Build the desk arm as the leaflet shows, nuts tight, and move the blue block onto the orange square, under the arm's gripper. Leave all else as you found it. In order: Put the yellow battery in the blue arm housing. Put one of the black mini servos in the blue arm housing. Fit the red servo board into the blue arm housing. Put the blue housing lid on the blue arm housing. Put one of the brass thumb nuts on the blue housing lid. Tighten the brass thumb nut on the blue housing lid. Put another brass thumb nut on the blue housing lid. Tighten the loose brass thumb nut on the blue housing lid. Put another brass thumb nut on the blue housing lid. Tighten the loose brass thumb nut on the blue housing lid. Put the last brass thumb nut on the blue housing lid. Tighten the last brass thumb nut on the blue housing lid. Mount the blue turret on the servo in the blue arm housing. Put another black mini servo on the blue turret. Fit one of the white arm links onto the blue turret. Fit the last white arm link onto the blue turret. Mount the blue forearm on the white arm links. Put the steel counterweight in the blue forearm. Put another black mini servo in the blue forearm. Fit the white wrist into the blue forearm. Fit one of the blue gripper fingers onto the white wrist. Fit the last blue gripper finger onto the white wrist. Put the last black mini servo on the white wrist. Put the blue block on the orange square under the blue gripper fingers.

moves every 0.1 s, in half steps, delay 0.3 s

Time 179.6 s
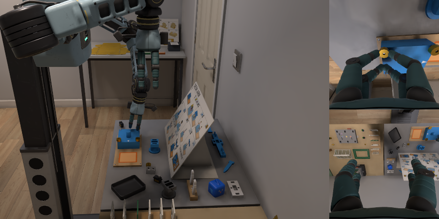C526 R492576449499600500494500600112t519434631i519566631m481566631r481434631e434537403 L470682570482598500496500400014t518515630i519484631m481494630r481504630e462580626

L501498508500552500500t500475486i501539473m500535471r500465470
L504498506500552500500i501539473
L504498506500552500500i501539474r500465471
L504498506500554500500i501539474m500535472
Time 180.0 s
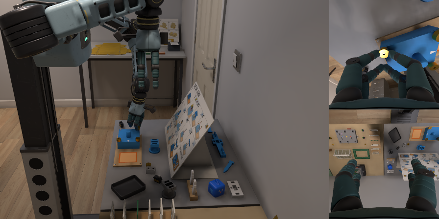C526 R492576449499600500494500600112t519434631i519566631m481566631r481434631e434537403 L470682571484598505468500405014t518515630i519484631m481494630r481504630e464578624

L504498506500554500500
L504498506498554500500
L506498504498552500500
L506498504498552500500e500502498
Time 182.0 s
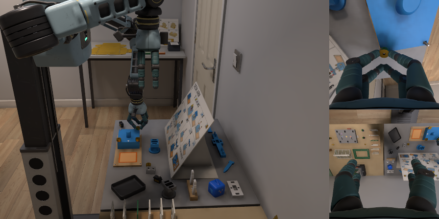C526 R492576450499600500494500600112t519434631i519566631m481566631r481434631e434537403 L475682574504598517403500523013t518515630i519485630m481495630r481504630e469576620

L504498496498554500500i501538474e500496504
L504498494498554500500i501538474e495500508
L504498494500552500500i501538474
L504498494500552500500
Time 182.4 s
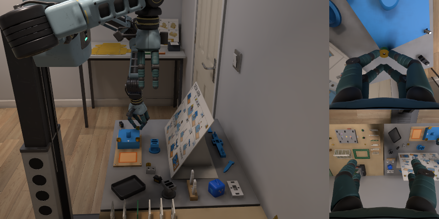C526 R492576450499600500494500600112t519434631i519566631m481566631r481434631e434537403 L476682574509598515413500549013t519515630i519485630m481495630r481504630e468576621

L502498494500544500500
L500498496500530500500
hold
hold
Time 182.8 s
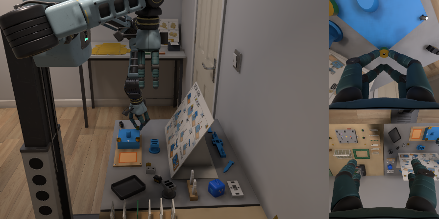C526 R492576450499600500494500600112t519434631i519566631m481566631r481434631e434537403 L477682573512598512430500572013t519515630i519485630m481495630r481504630e468575621

Li501538473
hold
hold
L498498498500506500500
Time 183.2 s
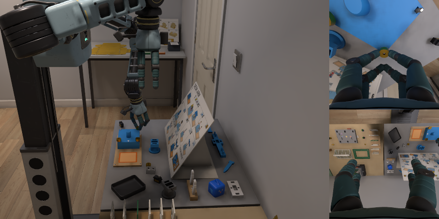C526 R493576449499600500494500600112t519434631i519566631m481566631r481434631e434537403 L478682572514598511438500578013t519515630i519485630m481495630r481504630e469575621

L500498498500516500500
L500498496500526500500
L500498496500534500500i501538474
L500498494500536500500i501538474
L500498494500538500500i501538474
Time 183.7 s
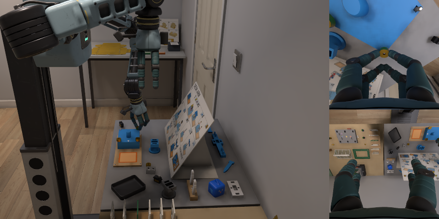C526 R493576449499600500494500600112t519434631i519566631m481566631r481434631e434537403 L478682572514598510443500582013t519515630i519485630m481495630r481504630e469574621

L500498496500532500500t500477488i501536476m500533475r500467474
Li501537475m500534474r500466473
L498498498t499475487i501538474m500535472r500465471
Li501538474
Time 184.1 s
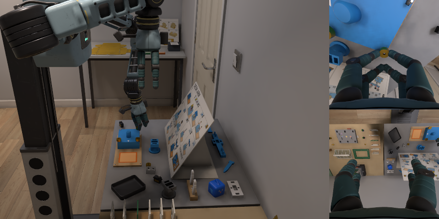C526 R493576450499600500494500600112t519434631i519566631m481566631r481434631e434537403 L478682571516598507459500591013t519515630i519485630m481495630r481504630e470573620

Li501538474
Li502538474
Li502538473
Li502538473
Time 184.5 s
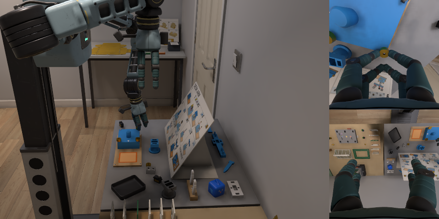C526 R493576449499600500494500600112t519434631i519566631m481566631r481434631e434537403 L478682571516598507463500593013t519515630i519485630m481495630r481504630e471572620

Li502538473
L498498498500508500500i502538474
L500498496500522500500i502538474
L500498496500534500500i502538473
L500498494500542500500i502538473
L500498494500538500500i502538473
Li502538473
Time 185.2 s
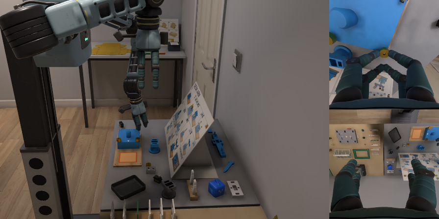C526 R493576450499600500494500600112t519434631i519566631m481566631r481434631e434537403 L478682571517598506469500595013t519515630i519485630m481495630r481504630e471572619

L498498498i502538473
Li502538474
Li502538474
Li502538473
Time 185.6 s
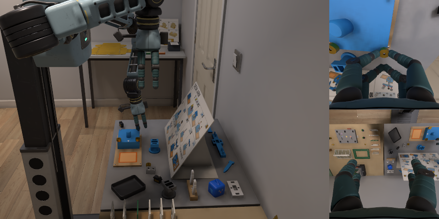C526 R493576449499600500494500600112t519434631i519566631m481566631r481434631e434537403 L478682570517598503486500599013t519515630i519485630m481495630r481504630e472570618

Li502538473
Li502538473
Li502538473
Lt500487494i501522489m500520488r500480488
Lt500501500i500501500m500499500r500499500
Lt500502500i500498500m500498500r500502500
Lt500503500i500496500m500496500r500504500
Lt500506500i500493500m500489500r500512500
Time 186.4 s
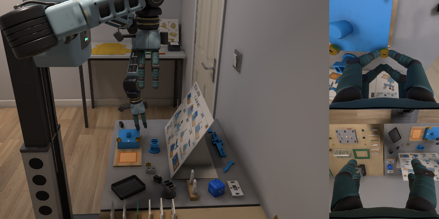C526 R493576449499600500494500600112t519434631i519566631m481566631r481434631e434537403 L478682570518598502487500599014t519515630i519485630m481494630r481504630e472570618

Lt500507500i500493500m500488500r500514500
Lt500505501i500497501m500490501r500512501
Lt500499501
Li500501500
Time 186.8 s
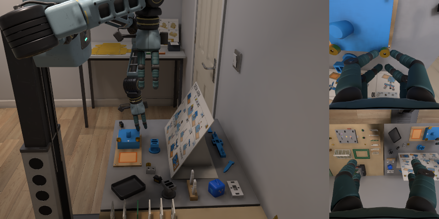C526 R492576449499600500494500600112t519434631i519566631m481566631r481434631e434537403 L478682570517598502488500599025t519521630i519480631m481487630r481511630e472570618

Lm500498500r500502500
hold
hold
L498500506500468500500
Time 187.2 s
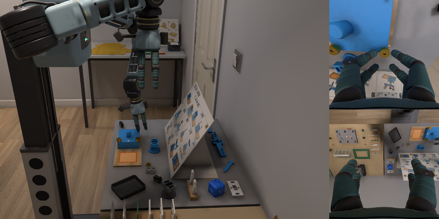C526 R493576449499600500494500600112t519434631i519566631m481566631r481434631e434537403 L478682570517598502488500599027t519522631i519478631m481479631r481521631e472570618

L495500510500436500500
L493498514500408500500
L491498515500396500500
L491498513500394500500
L489500511500398500500
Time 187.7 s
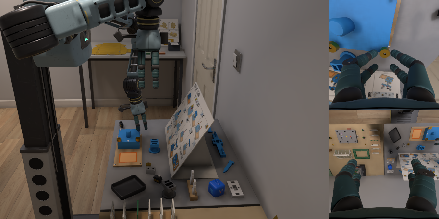C526 R493576449499600500494500600112t519434631i519566631m481566631r481434631e434537403 L478682571517598506470500595026t519521631i519479631m481478631r481521631e471572620

L489500509500424500500
hold
L496500504
hold
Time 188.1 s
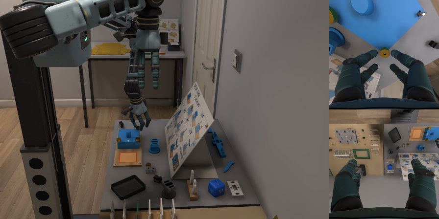C526 R492576449499600500494500600112t519434631i519566631m481566631r481434631e434537403 L477682573511599513424499565026t519521631i519479631m481478631r481521631e467577622

hold
hold
Lt500495500i500504500m500505500r500495500
hold
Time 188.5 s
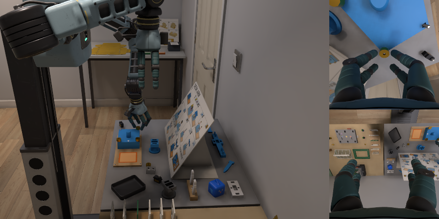C526 R493576449499600500494500600112t519434631i519566631m481566631r481434631e434537403 L476682573509598515416499554026t519521631i519479631m481478631r481521631e467577622

Lt500495500i500504500r500495500
Li500504500m500505500r500495500
Lt499500500i500504500m500505500r500495500
Lt500501500i500499500r500495500
Li500499500m500505500r500495500
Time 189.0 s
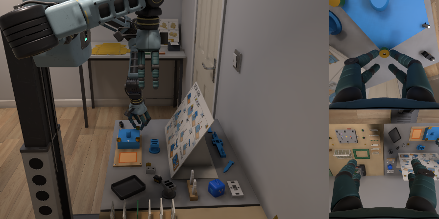C526 R492576449499600500494500600112t519434631i519566631m481566631r481434631e434537403 L476682573509598515416499554019t519517631i519482631m481483631r481517631e467577622

Lm500505500r500495500
Lr500495500
Lm500505500r500495500
Lm500505500r500495500
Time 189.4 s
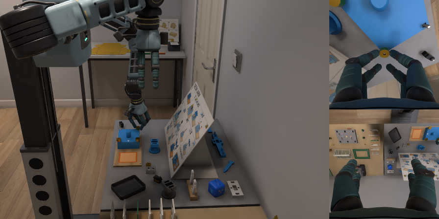C526 R493576449499600500494500600112t519434631i519566631m481566631r481434631e434537403 L476682573509598515416499554020t519518631i519482631m481488631r481511631e467577622

Lm500505500
Lt500488496i500517494m500515493r500485492
Lt500477490i500532484m500529481r500471480
Lt500471484i500540473m500537469r500462468
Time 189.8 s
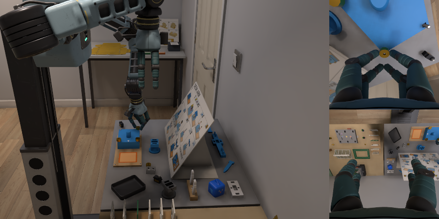C526 R493576449499600500494500600112t519434631i519566631m481566631r481434631e434537403 L476682573509598515416499554020t519518631i519482631m481493632r481507632e467577622

Lr500463469
Li500539473
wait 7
L500498500500508500500
L502498498500522500500
L502498496498536500500
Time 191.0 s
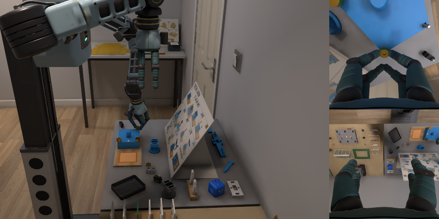C526 R492576449499600500494500600112t519434631i519566631m481566631r481434631e434537403 L476682573509598515416499555013t519515630i519485630m481495630r481504630e467577622

L504498496498546500500
L504498494500550500500
L502498494500552500500
L502498494500554500500
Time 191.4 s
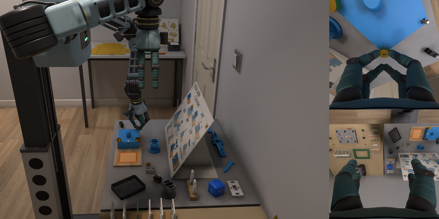C526 R492576449499600500494500600112t519434631i519566631m481566631r481434631e434537403 L477682573511598513423500564013t519515630i519485630m481495630r481504630e467577622

L502498494500554500500
L502498494500548500500
L500498494500538500500
L500498496500528500500
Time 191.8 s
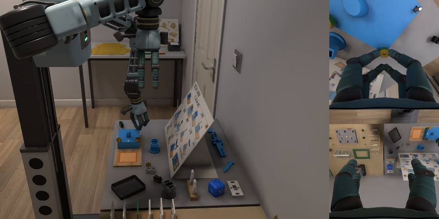C526 R493576449499600500494500600112t519434631i519566631m481566631r481434631e434537403 L478682572514598509446500584013t520515630i519485631m481495630r481504630e469574621

L498498496500522500500
L498498498500520500500
L498500502500496500500
L498500502500490500500
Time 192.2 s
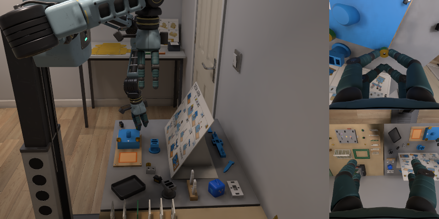C526 R492576449499600500494500600112t519434631i519566631m481566631r481434631e434537403 L478682571516598507462500592013t521515630i519485631m481495630r481504630e470573620

hold
Li501539472
Lt498474486i501539472
L498498500500506500500i501540472
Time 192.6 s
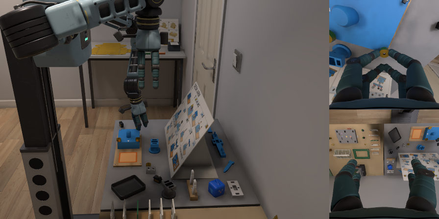C526 R492576449499600500494500600112t519434631i519566631m481566631r481434631e434537403 L478682571516598507460500592013t520515630i519485631m481495630r481504630e470573620

L500498498500520500500i502540472
L500498498500526500500i502539472
L500500498500522500500i502539472
L500500500500514500500i502539472
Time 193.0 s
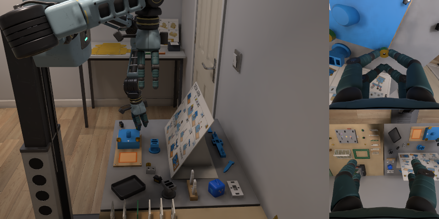C526 R493576449499600500494500600112t519434631i519566631m481566631r481434631e434537403 L478682571516598507462500592013t520515630i519485631m481495630r481504630e470573620

Li502540472
Li502540472
L498498500i502540472
Li502540472
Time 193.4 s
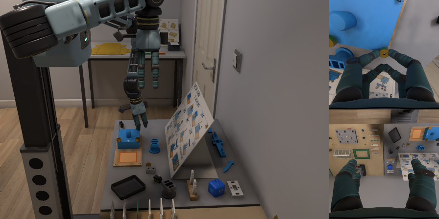C526 R492576449499600500494500600112t519434631i519566631m481566631r481434631e434537403 L478682571516598505470500595013t520515630i519485631m481495630r481504630e471572620

Li502540472
Li502540472
Lt499485494i502525488m500522486r500477486
Lt500499499i500502499m500502499r500498499
Lt500502500i500498500m500498500r500502500
Lt500504500i500496500m500497500r500504500
Lt499508500i500491500m500487500r500513500
Lt499510500i500491500m500485500r500515500
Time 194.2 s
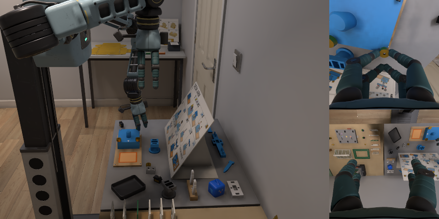C526 R492576449499600500494500600112t519434631i519566631m481566631r481434631e434537403 L478682571516598505471500596016t520516630i519484631m481494631r481506631e471572619

Lt499506500i500496500r500513500
Lt499499501
L498500502
Li500501500r500502500
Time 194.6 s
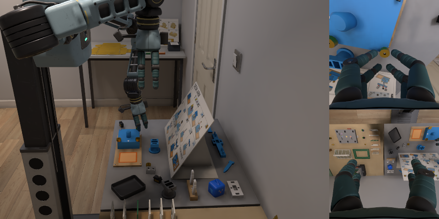C526 R493576449499600500494500600112t519434631i519566631m481566631r481434631e434537403 L478682571516598505471500596033t520525630i519476631m481482631r481518631e471572619

hold
hold
L505470490500492500500t500507500i500494500m500493500r500507500
L514446475500480500500
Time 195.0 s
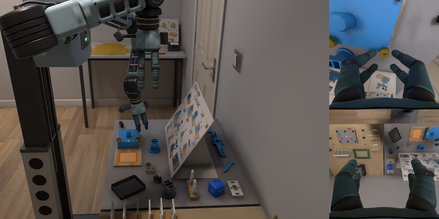C526 R493576449499600500494500600112t519434631i519566631m481566631r481434631e434537403 L478682571516598505471500596030t519523631i519476631m481477631r481523631e471572619

L536444438500458500500
L554462403500438500500
L570486376500424500500
L575496362498418500500
L573502364498420500500
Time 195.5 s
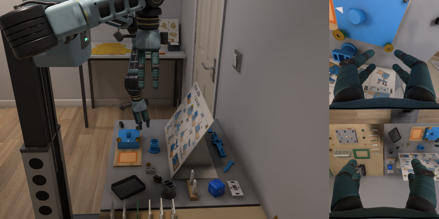C526 R492576450499600500494500600112t519434631i519566631m481566631r481434631e434537403 L481676566516598507459500591042t519530631i519471631m481471631r481529631e474570616

L564504378498428498500
L544502415498448498500
L523500453
hold
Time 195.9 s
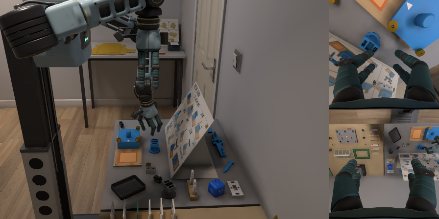C526 R493576449499600500494500600112t519434631i519566631m481566631r481434631e434537403 L493675546511598514425499567043t519530631i519471631m481470631r481530631e476577597

hold
hold
hold
B500499500
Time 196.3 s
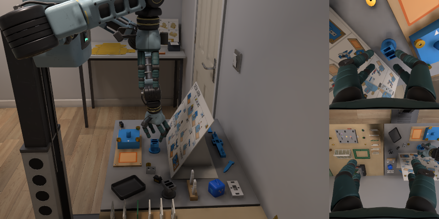C526 R492576449499600500494500600112t519434631i519566631m481566631r481434631e434537403 L498675537509598515415500552043t519530631i519471631m481470631r481530631e476579591

B497492500
B493480500
B488467500
B485458500
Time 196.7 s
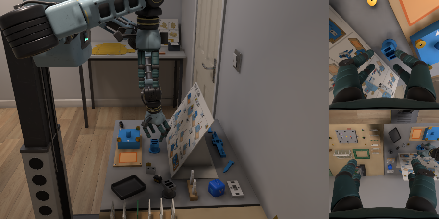C526 R493576449499600500494500600112t519434631i519566631m481566631r481434631e434537402 L498676537509599515415500552043t519530631i519471631m481470631r481530631e476579590

B485457500
B487462500
B491474500
hold
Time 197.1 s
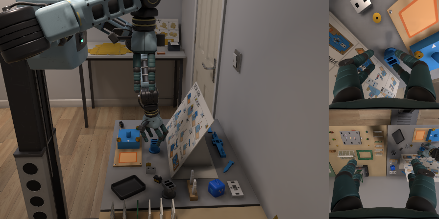C526 R489576439499600500493500600112t519434631i519566631m481566631r481434631e430538391 L494676526509599514415500552043t519530631i519471631m481470631r481530631e473579579

hold
hold
hold
hold
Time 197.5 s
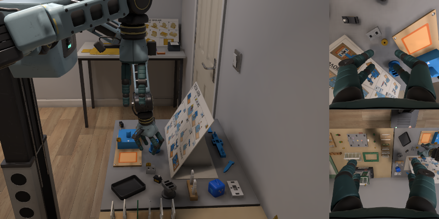C526 R485577424500600501494499600112t519434631i519566631m481566631r481434631e427535380 L491675513509598515415500552043t519530631i519471631m481470631r481530631e469579569

hold
hold
hold
hold
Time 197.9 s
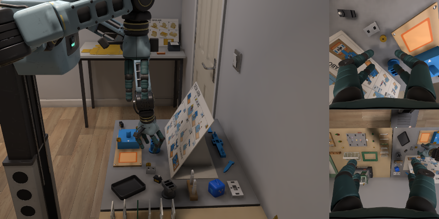C526 R486576428499600500493500600112t519434631i519566631m481566631r481434631e427538380 L491676515509599514415500552043t519530631i519471631m481470631r481530631e469579568

hold
hold
hold
L498502498
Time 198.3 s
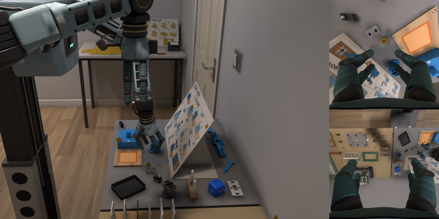C526 R486576426499600500493500600112t519434631i519566631m481566631r481434631e427537380 L491676514509599515415500552043t519530631i519471631m481470631r481530631e469579568

L498518500
L500538502
L500556502
L500564500
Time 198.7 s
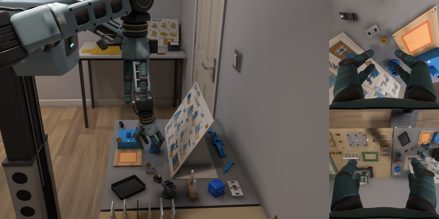C526 R486576426499600501493499600112t519434631i519566631m481566631r481434631e427537380 L491676514509598515415500552043t519530631i519471631m481470631r481530631e469580567

L498550500
hold
hold
hold
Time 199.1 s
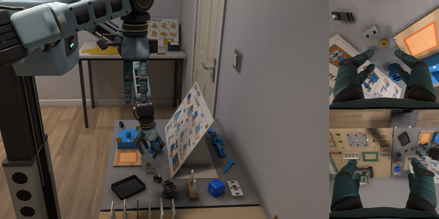C526 R486576426499600500493500600112t519434631i519566631m481566631r481434631e427537380 L492684514509599515415500552043t519530631i519471631m481470631r481530631e466585563

L498500502
hold
hold
hold
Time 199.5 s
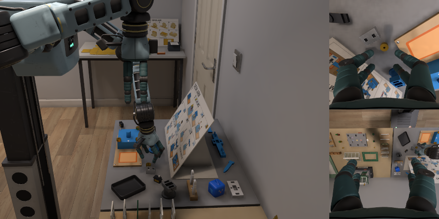C526 R486576426499600500493500600112t519434631i519566631m481566631r481434631e427537380 L492687514509598515415500552043t519530631i519471631m481470631r481530631e466585563

L500516502t500494500i500505500m500505500r500495500
L500532502
L498544502t500494500i500505500m500505500r500495500
L498540502t500494500i500505500m500505500r500495500
L498528502t500494500i500505500m500505500r500495500
